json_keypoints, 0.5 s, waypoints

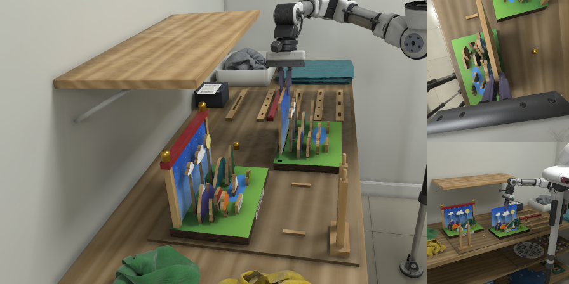R 637 215 195, 0 27 -96, 100 3 1, 8. Base. Camera 466 1376 635, 30 -84 -45, -95 -29 -9
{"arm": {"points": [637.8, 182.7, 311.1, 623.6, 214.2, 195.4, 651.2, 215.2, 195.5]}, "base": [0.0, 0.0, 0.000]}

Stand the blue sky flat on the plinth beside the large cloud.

{"arm": {"points": [638.5, 181.8, 300.1, 627.8, 214.2, 184.6, 647.8, 214.8, 184.6]}}
